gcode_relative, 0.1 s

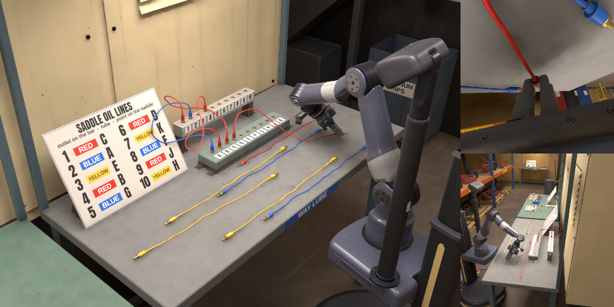R 460 -162 899, -36 -60 -72, 86 -52 0, 10. Base. Camera -729 1206 1937, 68 -49 -54, -59 -81 0

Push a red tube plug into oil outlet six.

G91 G1 X13.4 Y14.4 Z18.3 A3.2 B-2.2 C-4.7 S0.0
